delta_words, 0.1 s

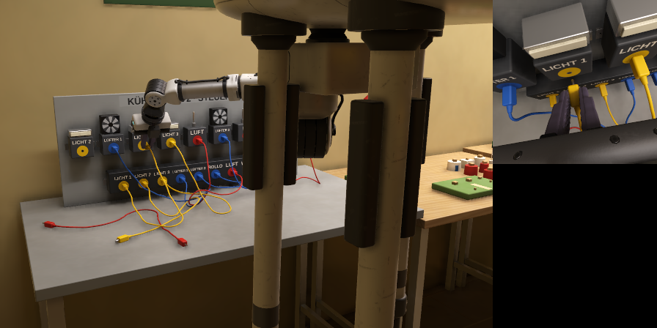R -321 304 1525, -28 78 56, 89 0 45, 14. Base. Camera 508, 0 24 97, 100 0 0

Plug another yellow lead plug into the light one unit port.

R left 5 down 1 away 7 tipaway 1 tipleft 1 close 14 B500500500
